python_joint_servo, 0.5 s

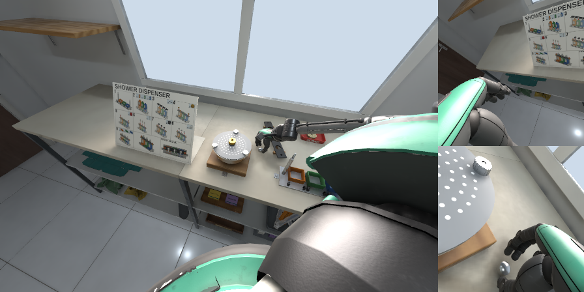R joints 71 95 -105 108 39 -29 64, 387 -490 26, 0 1 -100, 95 -30 0, 34, tips 15 22 125, 24 71 125, 6 71 126, -10 40 66, -21 39 60. L joints 91 66 -54 132 80 -100 60, 380 196 391, 0 0 -100, -100 0 0, 96, tips 15 12 123, 21 -106 124, 4 -106 125, -13 -107 122, -28 -104 102. Torso joints 355. Base. Head -32 45. Camera 82 -43 554, 58 -37 -73, -53 -85 2
right.servo_j([1.244, 1.666, -1.837, 1.877, 0.687, -0.512, 1.118])
right.gripper.move(0.034)
right.move_thumb(0.015, 0.022, 0.125)
right.move_index(0.024, 0.071, 0.125)
right.move_middle(0.006, 0.071, 0.126)
right.move_ring(-0.010, 0.040, 0.066)
right.move_little(-0.021, 0.039, 0.060)
left.servo_j([1.585, 1.157, -0.943, 2.309, 1.389, -1.743, 1.055])
left.gripper.move(0.096)
left.move_thumb(0.015, 0.012, 0.123)
left.move_index(0.021, -0.106, 0.124)
left.move_middle(0.004, -0.106, 0.125)
left.move_ring(-0.013, -0.107, 0.122)
left.move_little(-0.028, -0.104, 0.102)
torso.move(0.355)
base.move(0.000, 0.000, 0.000)
head.move(-0.557, 0.785)

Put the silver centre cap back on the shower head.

right.servo_j([1.230, 1.641, -1.857, 1.854, 0.628, -0.491, 1.181])
right.gripper.move(0.031)
right.move_thumb(0.015, 0.026, 0.125)
right.move_index(0.024, 0.069, 0.125)
right.move_middle(0.006, 0.069, 0.126)
right.move_little(-0.021, 0.039, 0.059)
left.servo_j([1.586, 1.156, -0.943, 2.309, 1.389, -1.744, 1.056])
